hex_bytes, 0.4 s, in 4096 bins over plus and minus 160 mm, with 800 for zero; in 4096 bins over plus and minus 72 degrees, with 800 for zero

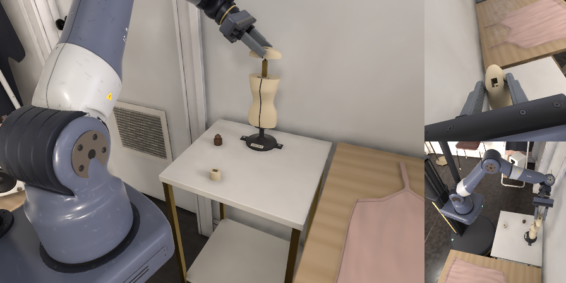R 130 208 779, 70 61 -39, -48 0 -88, 40. Base. Camera 507, -3 54 84, 100 5 0

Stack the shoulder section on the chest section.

6A37FB90D800800800A85800800800
